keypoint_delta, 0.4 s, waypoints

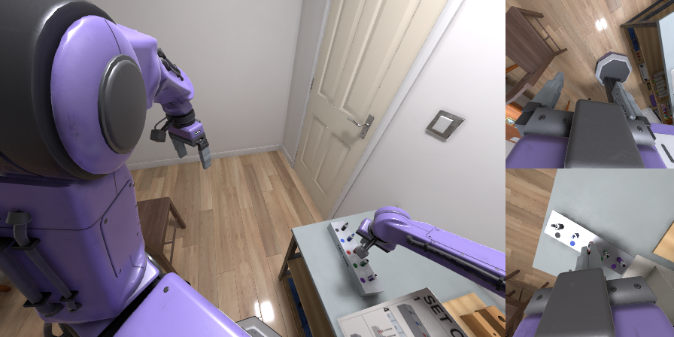R 409 604 269, 21 95 22, 73 -1 -69, 4. L -184 336 412, 0 100 0, 86 0 -51, 94. Base. Camera 759, 0 68 73, 100 0 0

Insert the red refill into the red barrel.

R501544499501500499495500505 L500500500 B500500500
